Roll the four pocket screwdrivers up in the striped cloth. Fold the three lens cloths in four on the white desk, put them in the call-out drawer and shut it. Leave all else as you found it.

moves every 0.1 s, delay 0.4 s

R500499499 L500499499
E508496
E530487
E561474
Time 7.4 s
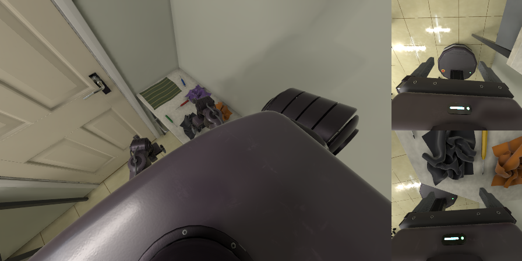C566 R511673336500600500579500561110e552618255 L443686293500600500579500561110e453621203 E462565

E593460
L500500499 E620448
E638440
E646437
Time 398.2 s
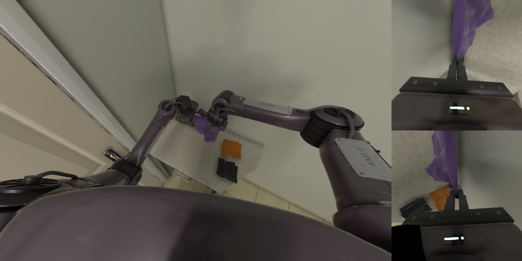C558 R533651356519588544541452578008e584567295 L497651373516588545458547423002e439615278 E509557

hold
R504500497
R506500496
R508500495
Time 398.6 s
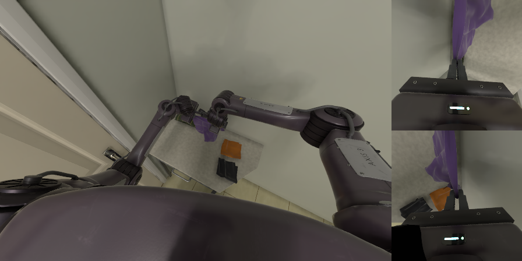C558 R533651356519588544541452578008e584567295 L497651373516588545458547423002e439615278 E509557

R508500495
R509501495
R509501495
R508501495
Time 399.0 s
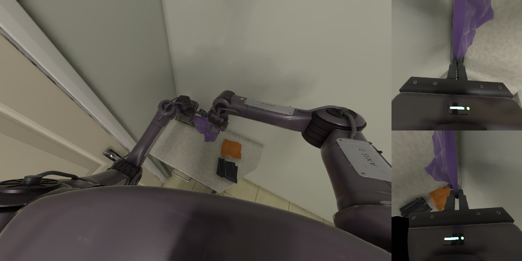C558 R534650356519588544541452577009e585567295 L498650373517588544458547423002e439615278 E509557

R502500497500500500495
L500500500
hold
hold
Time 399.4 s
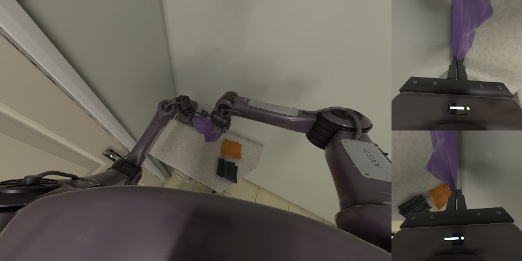C558 R536651354519588544541452578003e587567294 L497651373516588545458547422002e439615278 E509557

hold
hold
hold
hold
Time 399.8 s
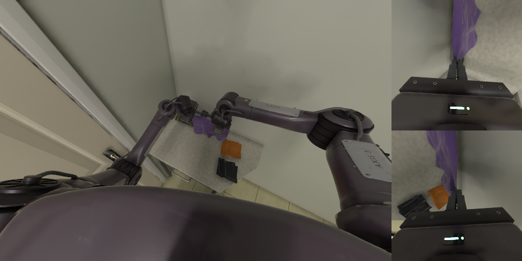C558 R537651354519588544541452578002e588567293 L497651374516588545458547422002e439615278 E509557

hold
hold
hold
hold
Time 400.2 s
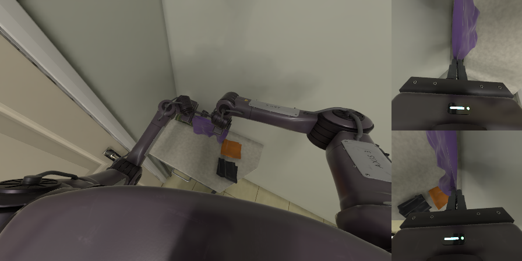C558 R537651354519588544541452578002e588567293 L497651374516588545458547422002e439615278 E509557

hold
hold
hold
hold
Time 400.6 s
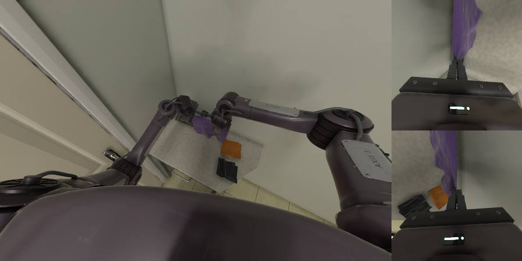C558 R537651354519588544541452578002e588567293 L497651374516588545458547422002e439615278 E509557

hold
hold
hold
hold
